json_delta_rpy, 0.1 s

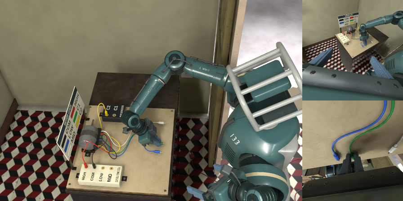R 411 -129 16, -51 -7 -86, 10 -99 2, 10. L 225 239 372, 67 -53 -52, -67 -74 -11, 110. Base. Camera 278 816 1398, 10 -65 -75, -99 -10 -5

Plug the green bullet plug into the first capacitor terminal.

{"right": {"position": {"x": 2.8, "y": -1.4, "z": 10.3}, "rotation": {"roll": 0.6, "pitch": -2.9, "yaw": 0.5}, "grip": 0.00}}
